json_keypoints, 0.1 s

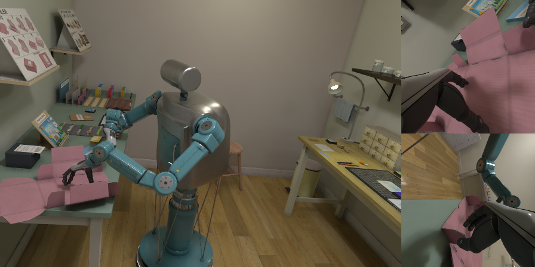R 449 -116 879, 53 6 -85, 0 100 7, 28, tips 15 25 124, 21 69 125, 4 69 125. L 586 27 830, 1 0 -100, -71 71 -1, 96, tips 15 12 123, 21 -102 125, 4 -106 125. Base. Camera 912 1225 1570, -57 -74 -34, -81 56 16
{"right": {"points": [385.7, -123.5, 981.0, 449.3, -140.4, 877.8, 449.2, -92.3, 881.1], "thumb": [14.8, 25.3, 124.0], "index": [20.8, 68.6, 125.3], "middle": [4.1, 68.6, 125.2]}, "left": {"points": [585.6, 27.1, 949.7, 545.3, 67.9, 829.4, 627.6, -13.9, 830.0], "thumb": [15.5, 12.2, 123.1], "index": [20.6, -102.3, 125.3], "middle": [4.0, -106.2, 125.3]}, "base": [0.0, 0.0, 0.000]}

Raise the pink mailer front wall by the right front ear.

{"right": {"points": [386.6, -124.2, 978.4, 450.4, -139.7, 875.3, 450.3, -93.2, 878.8], "thumb": [14.8, 27.6, 124.1], "index": [20.8, 66.2, 125.3], "middle": [4.1, 66.2, 125.3]}, "left": {"points": [585.5, 27.1, 948.0, 545.3, 68.0, 827.7, 627.5, -13.8, 828.3], "thumb": [15.8, 12.1, 123.0], "index": [21.2, -105.1, 124.7], "middle": [4.0, -106.4, 125.3]}}
